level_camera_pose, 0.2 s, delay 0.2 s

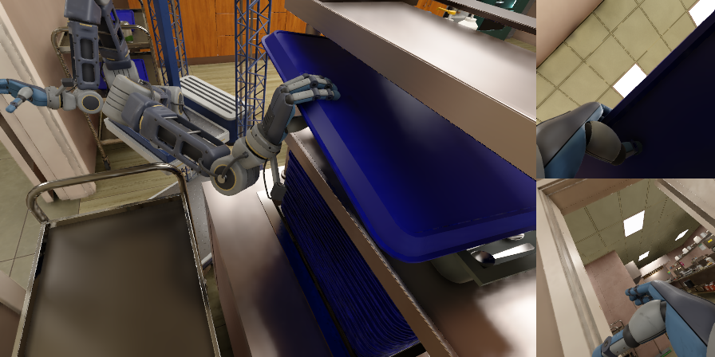R -666 389 639, -29 -12 -95, -86 -41 31, 81, tips 13 -10 103, 18 89 104, 3 90 105, -11 90 102. L 110 198 390, 93 -32 20, 30 95 12, 6, tips 12 -24 104, 20 -43 104, 5 -44 106, -11 -46 104. Camera 1551, 5 70 71, 100 -7 0
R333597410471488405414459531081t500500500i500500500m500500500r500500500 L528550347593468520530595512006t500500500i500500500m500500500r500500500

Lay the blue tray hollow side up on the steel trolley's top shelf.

L526549347591465520533594511000t505466484i497512494m500508495r501508496
